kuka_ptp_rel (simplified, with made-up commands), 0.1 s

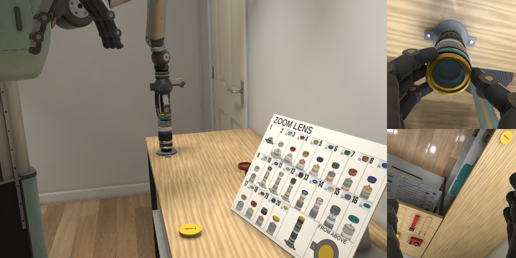R joints 135 -2 -116 81 -71 48 81, 514 45 1348, 0 0 -100, 0 100 0, 126, tips 0 -75 145, 23 74 147, 0 74 147, -23 74 147. L joints 3 111 -131 95 37 17 -120, -127 682 1024, 1 1 -100, 90 -44 0, 47, tips 0 30 144, 23 -24 145, 0 -35 147, -23 -27 145. Torso joints 921. Base. Camera 1231 -270 1363, -75 61 -24, 64 77 -5

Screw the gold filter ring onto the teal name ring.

L: PTP_REL {A1 0.57, A2 0.36, A3 0.09, A4 0.26, A5 -0.84, A6 0.11, A7 3.72}
L: GRIP(31.7)
